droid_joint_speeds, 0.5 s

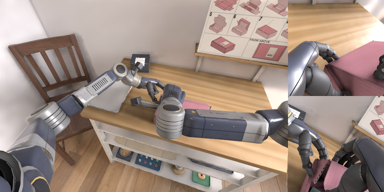R joints 14 81 -94 110 18 -97 103, 505 11 915, 44 8 -90, 89 -15 42, 58, tips 15 -1 124, 21 70 124, 4 74 124, -13 74 121, -28 72 109. L joints 32 65 -72 61 109 -60 6, 573 28 853, -43 -68 -60, -88 45 12, 68, tips 15 -7 125, 24 -90 125, 6 -90 125, -10 -41 66, -22 -39 59. Torso joints 475. Base. Head 12 46. Camera 109 18 1338, 68 14 -72, 21 -98 0

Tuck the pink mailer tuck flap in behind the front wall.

[-0.05, -0.10, -0.26, 0.00, -0.34, -0.06, 0.22, 1.00, -0.001, 0.000, -0.003, 0.000, -0.016, 0.000, 0.000, -0.022, 0.000, 0.000, -0.002, 0.000, 0.000, -0.005, 0.000, 0.00, 0.01, -0.01, 0.01, -0.01, -0.01, 0.02, 0.31, 0.000, 0.000, 0.000, 0.000, 0.000, 0.000, 0.001, 0.002, 0.000, 0.000, 0.000, 0.000, 0.000, 0.000, 0.000, -0.001, 0.000, 0.000, 0.000, 0.00, 0.00]
